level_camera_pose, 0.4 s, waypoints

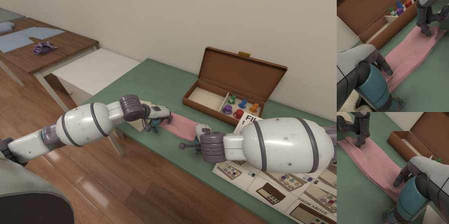R 145 623 337, 1 100 5, 18 -5 98, 44, tips 21 14 153, 21 102 154, 9 55 93. L -31 623 439, 5 100 3, -76 6 -65, 43, tips 22 -15 154, 22 -101 155, 9 -54 93. Base. Head 22 49. Camera 651, 0 76 65, 100 0 0
R536656334501600505518495598044t500500500i500500500m500500500 L492656360505600503424506435043t500500500i500500500m500500500 B500500500 E500500

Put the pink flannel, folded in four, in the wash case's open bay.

R536650334501600505518495598044t500499499 L492649360505600503424506435049t500505500i500495500m500500499 E499500
